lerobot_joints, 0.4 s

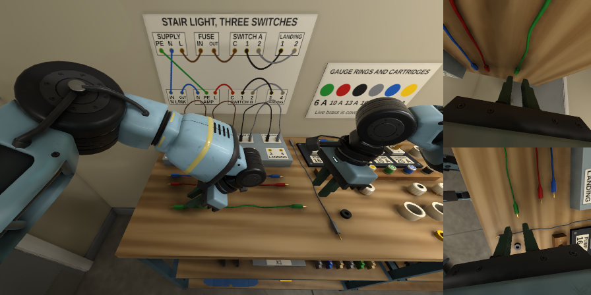R joints 140 60 -112 121 103 -79 -34, 427 -268 112, -1 9 -100, 100 2 -1, 23. L joints 133 -6 -125 91 107 -102 -3, 425 89 52, -2 73 -68, -100 -2 0, 19. Torso joints 412. Base. Head 0 42. Camera 194 0 466, 74 0 -67, 0 -100 0
{"right_j1.pos": 139.9, "right_j2.pos": 60.4, "right_j3.pos": -112.2, "right_j4.pos": 120.5, "right_j5.pos": 102.6, "right_j6.pos": -79.1, "right_j7.pos": -34.0, "right_grip.pos": 21, "left_j1.pos": 132.6, "left_j2.pos": -6.2, "left_j3.pos": -124.6, "left_j4.pos": 91.1, "left_j5.pos": 107.3, "left_j6.pos": -102.0, "left_j7.pos": -2.7, "left_grip.pos": 18, "t1.pos": 412.5, "forward.pos": 0.0, "left.pos": 0.0, "turn_left.pos": 0.0, "pan.pos": 0.1, "tilt.pos": 41.9}

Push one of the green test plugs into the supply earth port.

{"right_j1.pos": 139.9, "right_j2.pos": 60.4, "right_j3.pos": -112.2, "right_j4.pos": 120.5, "right_j5.pos": 102.6, "right_j6.pos": -79.1, "right_j7.pos": -34.0, "right_grip.pos": 21, "left_j1.pos": 130.4, "left_j2.pos": -2.6, "left_j3.pos": -127.6, "left_j4.pos": 94.8, "left_j5.pos": 103.2, "left_j6.pos": -98.9, "left_j7.pos": -1.8, "left_grip.pos": 18, "t1.pos": 412.5, "forward.pos": 0.0, "left.pos": 0.2, "turn_left.pos": 0.0, "pan.pos": 0.0, "tilt.pos": 41.9}
